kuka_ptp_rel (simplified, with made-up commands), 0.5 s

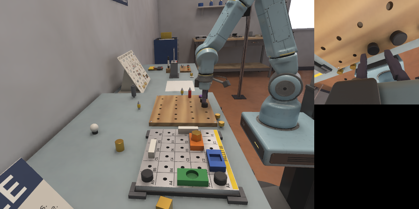R joints 25 15 28 137 -22 37 21, 385 3 42, 0 0 -100, -27 -96 0, 38. Torso joints 464. Base. Camera 489 820 359, 13 -92 -38, -99 -12 -5

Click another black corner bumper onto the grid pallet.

PTP_REL {A1 -0.78, A2 2.86, A3 -0.18, A4 1.68, A5 -4.57, A6 -4.73, A7 7.21}
